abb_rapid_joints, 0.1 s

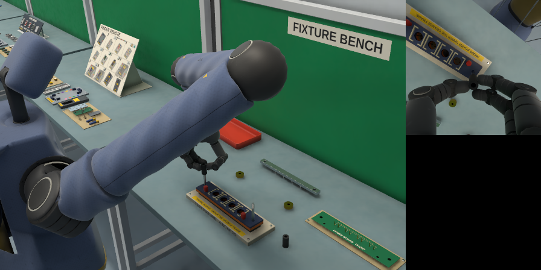R joints 132 30 -112 131 -67 26 62, 550 -78 110, 0 0 -100, -61 79 0, 7, tips 0 -18 159, 15 15 160, -15 8 159. Torso joints 466. Base. Camera -38 -1177 927, 41 77 -49, 87 -50 -5
MoveAbsJ [131.6,29.7,-112.4,130.7,-66.6,26.4,61.9], vmax, fine, tool0;
g_MoveTo 6.8;
Set_thumb [0.0,-17.6,158.6];
Set_index [15.2,15.3,160.4];
Set_middle [-15.2,8.2,159.3];
Set_torso [466.3];
Set_base [0.0,0.0,0.0];

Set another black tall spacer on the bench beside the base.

MoveAbsJ [133.7,29.7,-111.5,129.6,-67.2,29.4,58.7], vmax, fine, tool0;
g_MoveTo 0.0;
Set_thumb [0.0,-14.9,157.3];
Set_index [15.2,11.8,159.0];
Set_middle [-15.2,8.0,159.3];
